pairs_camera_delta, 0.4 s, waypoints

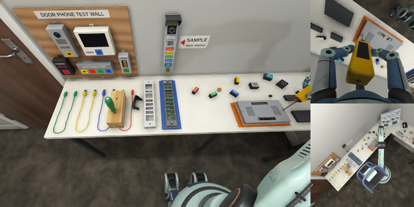R 677 -48 596, 1 51 86, -100 1 0, 40, tips 0 -29 144, 14 21 143, -31 3 146. Base. Camera 682, 0 -52 -85

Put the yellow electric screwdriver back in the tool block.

position x=-1 y=-4 z=-6 rotation rx=+0.0 ry=-1.8 rz=-3.1 grip=-15 thumb thumb_x=+1 thumb_y=+31 thumb_z=-16 index index_x=-23 index_y=-32 index_z=-23 middle middle_x=+32 middle_y=-6 middle_z=-14 | base forward=+0 left=+0 turn_left=+0.0
